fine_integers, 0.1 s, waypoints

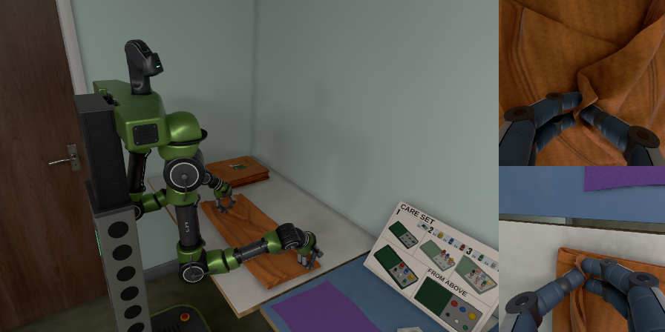R 540 -336 27, 34 0 -94, -93 -14 -33, 0, tips 0 -6 144, 12 8 144, -12 9 144. L 424 168 31, 21 0 -98, 92 -33 20, 0, tips 0 6 143, 12 -8 144, -12 -8 144. Base. Camera -210 -1059 919, 48 77 -42, 86 -52 3
54008,-33550,2725,-21841,18961,-3822,0,0,-554,14355,1152,796,14411,-1152,855,14412,42382,16752,3128,24544,17363,2591,0,0,615,14311,1152,-821,14384,-1151,-843,14410,0,0,0

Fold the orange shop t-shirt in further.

53697,-33580,2682,-22010,19102,-3555,0,0,914,13596,1152,-183,13929,-1151,-228,13917,41548,16816,3052,24544,17366,2660,0,0,-935,13458,1151,215,13937,-1151,174,13956,16,74,4
